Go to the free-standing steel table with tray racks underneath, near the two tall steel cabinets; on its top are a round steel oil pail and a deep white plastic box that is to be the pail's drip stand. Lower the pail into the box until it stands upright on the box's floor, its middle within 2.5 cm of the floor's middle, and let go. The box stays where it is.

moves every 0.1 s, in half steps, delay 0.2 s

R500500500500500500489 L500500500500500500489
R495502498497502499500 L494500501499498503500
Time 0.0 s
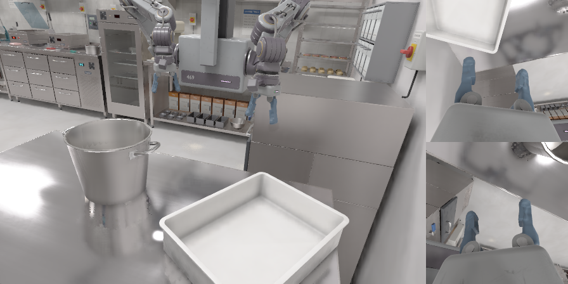C525 R458566499504600496407502465072e420488545 L535566435497600496434501575072e560492491

R482504496495506498479 L484502504498496505479
R461506490489512496500 L465506506496490511500
R438508484484518495482 L445510512493486517481
R418512479478524491500 L428512516491480522500
R404514474473528491482 L416512520488478526482
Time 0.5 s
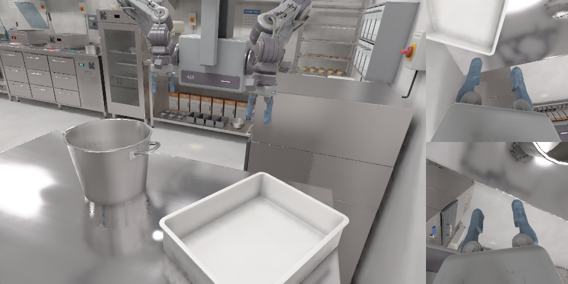C525 R454567498505600492405502468049e418489546 L531566436494600495432500573049e562492491

R397514474472530489500 L411512523488476529500
R393512474470532490500 L407512525488476529500
R391512475470532490500 L407510525488474530500
R389512475470534490500 L407510525488476530500
R391514475470534490500 L409510524487476531500
